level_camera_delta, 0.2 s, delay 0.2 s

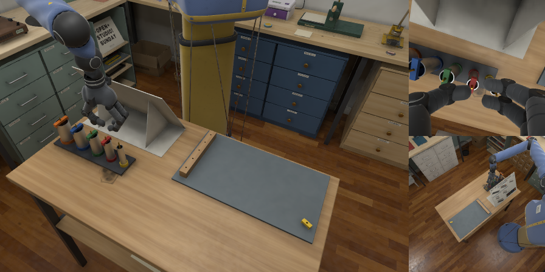R -324 681 746, 0 100 0, 97 0 -23, 18, tips 0 -21 158, 15 20 160, -15 19 160. Base. Camera 853, 2 70 72, 100 -3 0

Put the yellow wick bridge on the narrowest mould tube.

R525504490500496500499i500500500m500499500
